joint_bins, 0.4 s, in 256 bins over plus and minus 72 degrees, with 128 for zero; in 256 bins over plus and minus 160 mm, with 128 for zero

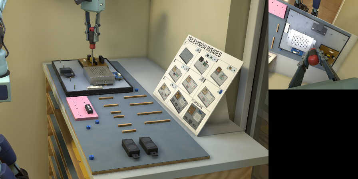R joints -75 51 -78 87 50 83 137, 486 261 210, 0 1 -100, -62 79 1, 30. Torso joints 396. Base. Camera 57 -1533 644, 32 88 -35, 95 -32 4

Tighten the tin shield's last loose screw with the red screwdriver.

128 125 129 127 125 128 118 30 128 128 128 128
